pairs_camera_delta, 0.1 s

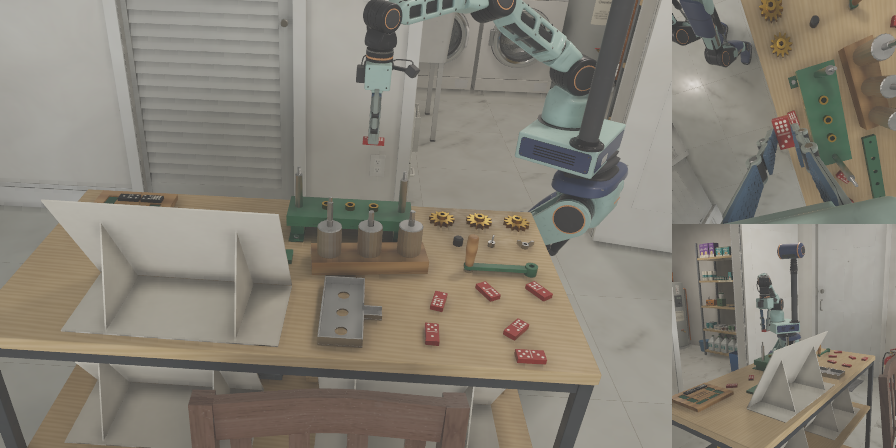R 93 -225 1509, -4 86 51, -8 51 -86, 26. Base. Camera 794, 3 -86 -51

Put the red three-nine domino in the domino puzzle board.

position x=-1 y=+0 z=+1 rotation rx=+0.0 ry=+0.1 rz=-0.1 grip=-26 | base forward=+33 left=+7 turn_left=+1.4
